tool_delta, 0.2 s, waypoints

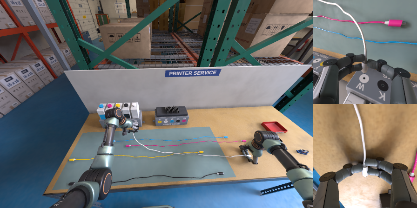R 601 728 288, 12 99 -1, 3 1 100, 5, tips 0 -12 128, 12 8 129, -12 12 130. L -163 657 439, 35 93 14, -93 35 -4, 5, tips 0 13 129, 12 -7 130, -12 -12 131. Base. Camera 1588, 0 66 75, 100 0 0

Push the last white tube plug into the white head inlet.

R597531447489506465495t500516490i500486492m500485492 L500500500500500500495t500484490i500514492m500515491 B501501500
